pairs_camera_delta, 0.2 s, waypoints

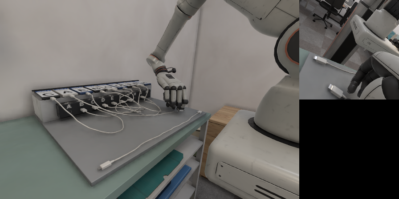R 126 53 703, 4 99 13, 49 9 -87, 3, tips 25 49 154, 25 85 157, 9 61 105, -14 57 93, -30 55 84. Base. Camera 254, 5 -96 -27

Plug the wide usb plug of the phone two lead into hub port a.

position x=+1 y=+12 z=+4 rotation rx=+0.2 ry=-0.1 rz=+0.1 grip=-1 thumb thumb_x=+0 thumb_y=+0 thumb_z=+0 index index_x=-1 index_y=-1 index_z=+0 middle middle_x=+0 middle_y=+0 middle_z=+0 ring ring_x=+0 ring_y=+0 ring_z=+0 little little_x=+0 little_y=+0 little_z=+0 | base forward=+0 left=+0 turn_left=+0.0
